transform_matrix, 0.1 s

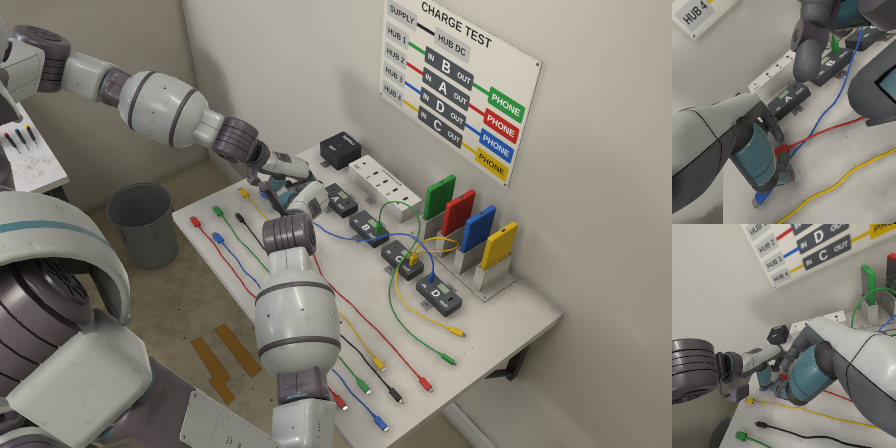R 569 149 940, -1 84 -54, 100 -2 -6, 14, tips 22 34 153, 23 82 154, 9 55 93. L 640 240 806, 0 1 -100, -98 18 0, 11, tips 24 -36 133, 26 -80 135, 9 -54 92. Base. Camera 73 -696 1882, 41 55 -73, 80 -60 0
right matrix: 0.064 0.998 -0.012 0.569 0.544 -0.024 0.839 0.149 0.837 -0.060 -0.544 0.940; gripper: 0.014; thumb: 0.022 0.034 0.153; index: 0.023 0.082 0.154; middle: 0.009 0.055 0.093
left matrix: -0.182 -0.983 0.000 0.640 -0.983 0.182 0.005 0.240 -0.005 0.001 -1.000 0.806; gripper: 0.011; thumb: 0.024 -0.036 0.133; index: 0.026 -0.080 0.135; middle: 0.009 -0.054 0.092
base: 0.000 0.000 0.000

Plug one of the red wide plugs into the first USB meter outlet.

right matrix: 0.064 0.998 -0.012 0.569 0.544 -0.024 0.839 0.150 0.837 -0.060 -0.545 0.940; thumb: 0.022 0.033 0.153
left matrix: -0.182 -0.983 0.000 0.642 -0.983 0.182 0.005 0.249 -0.005 0.001 -1.000 0.827; thumb: 0.024 -0.035 0.133; middle: 0.009 -0.054 0.093
